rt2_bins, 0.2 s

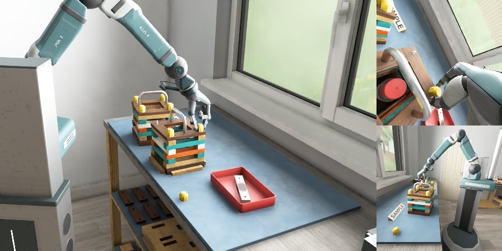R 272 -507 174, -25 -7 -97, 68 -73 -12, 15, tips 14 24 124, 15 66 125, 6 43 72. Base. Camera -1036 -507 714, 92 3 -38, 4 -100 3

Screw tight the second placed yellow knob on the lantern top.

0 128 128 129 117 140 151 255 130 144 123 131 113 123 128 127 125 128 128 128
